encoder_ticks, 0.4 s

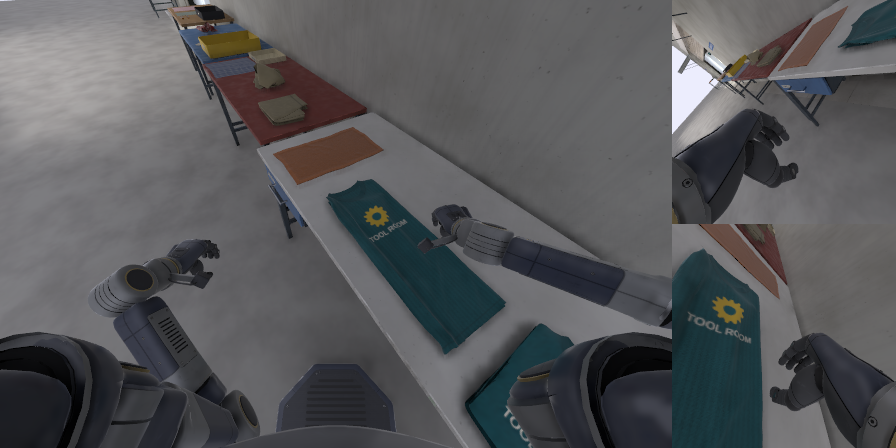R joints 73 83 -114 114 18 -51 64, 499 -307 956, 24 -24 -94, 97 11 22, 37, tips 15 21 125, 21 72 125, 4 73 125, -13 73 122, -27 75 109. L joints 82 -1 -42 121 28 -82 -35, 402 341 931, 17 0 -99, -99 0 -17, 37, tips 15 -21 124, 21 -73 125, 4 -73 125, -12 -73 122, -28 -75 109. Torso joints 627. Base. Head 0 52. Camera 108 -1 1482, 62 0 -78, 0 -100 0
2875,2995,755,3343,2258,1468,2771,37,15,21,125,21,72,125,4,73,125,-13,73,122,-27,75,109,2984,2041,1573,3422,2369,1112,1651,37,15,-21,124,21,-73,125,4,-73,125,-12,-73,122,-28,-75,109,627,0,0,2048,2048,2635

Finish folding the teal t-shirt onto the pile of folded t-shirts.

2796,2914,936,3179,2392,1405,2444,37,15,21,125,21,72,126,4,73,125,-13,73,122,-28,76,109,2985,2038,1573,3421,2369,1113,1648,38,15,-20,124,21,-73,125,4,-73,125,-12,-73,122,-27,-75,109,629,0,0,2048,2047,2635
